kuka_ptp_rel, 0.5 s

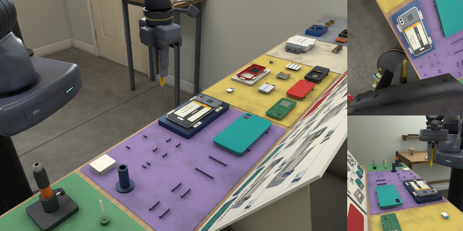R joints -25 31 101 0 48 145, 418 163 133, 1 0 -100, 86 -50 1, 11. Torso joints 545. Base. Camera 713 -456 449, -33 77 -55, 92 38 -1

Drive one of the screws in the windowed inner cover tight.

PTP_REL {A1 -7.84, A2 -0.31, A3 -4.46, A4 0.08, A5 4.63, A6 -40.65}
GRIP(0.2)
